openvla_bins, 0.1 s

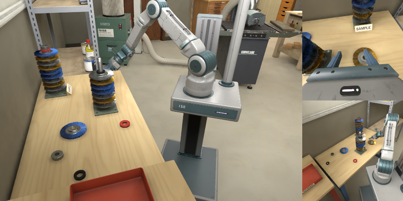R -318 -183 1416, -75 65 15, -27 -50 82, 70. Base. Camera 730, 1 -85 -52

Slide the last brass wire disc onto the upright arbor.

121 136 143 127 135 132 163 128 128 128
